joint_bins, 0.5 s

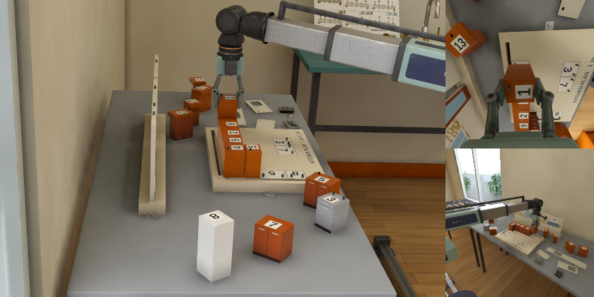R joints 26 95 154 146 0 -95 63, 732 -330 107, 0 0 -100, -100 -1 0, 49. Torso joints 662. Camera 896 1551 717, -8 -93 -37, -100 6 5

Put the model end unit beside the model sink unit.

128 126 128 128 128 130 128 104 128
